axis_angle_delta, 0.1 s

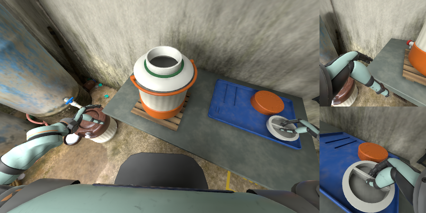R 338 -606 816, 15 45 -88, 95 -31 0, 3, tips 13 30 104, 18 46 104, 3 46 105. L 348 300 879, 32 -62 -72, -88 -47 0, 81, tips 13 11 103, 18 -88 104, 3 -90 105. Base. Camera 135 2 1340, 50 3 -87, 4 -100 -1

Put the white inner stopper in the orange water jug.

right position: 0.4 0.7 3.9; rotation: 0.63 0.23 0.75 0.1; gripper: 0.0; thumb: 0.1 1.3 -0.5; index: -0.1 -0.7 -0.3; middle: 0.0 -0.5 -0.2
left position: 0.0 0.0 0.0; rotation: -0.92 -0.38 -0.04 0.1; thumb: 0.0 -0.1 -0.1; index: 0.0 -0.2 0.0; middle: 0.0 0.0 0.0
